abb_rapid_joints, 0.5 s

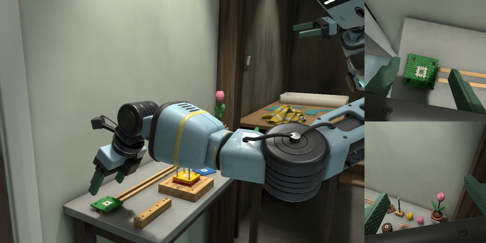R joints 76 76 20 142 -96 79 23, 387 -320 480, 94 29 -17, 33 -90 30, 110. L joints 88 49 -45 67 -118 67 2, 701 460 66, 53 -6 -84, -10 -99 1, 72. Torso joints 363. Camera 234 955 362, 46 -86 -21, -88 -47 1
T_ROB_R: MoveAbsJ [76.2,76.1,20.3,141.6,-96.2,78.7,23.2], vmax, fine, tool0;
T_ROB_R: g_MoveTo 110.0;
T_ROB_L: MoveAbsJ [88.2,48.5,-44.7,66.9,-117.9,66.8,2.1], vmax, fine, tool0;
T_ROB_L: g_MoveTo 71.8;
Set_torso [362.5];

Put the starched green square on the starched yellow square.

T_ROB_L: MoveAbsJ [87.2,48.2,-44.9,66.2,-118.4,65.3,1.9], vmax, fine, tool0;
